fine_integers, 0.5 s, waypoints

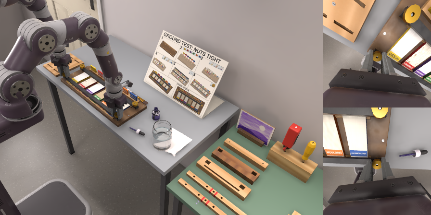R 441 -188 874, 0 0 -100, 22 -98 0, 26. L 443 260 874, 0 0 -100, 40 -91 0, 25. Base. Camera -141 -1007 1828, 54 50 -68, 69 -72 2
44063,-18794,87362,-31226,-3440,-59,2640,44348,25983,87357,30715,6485,-11,2512,0,0,0

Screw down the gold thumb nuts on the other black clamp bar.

44106,-18753,87333,-28640,-12899,-25,3740,44326,25948,87523,27260,15564,7,3712,1,0,1
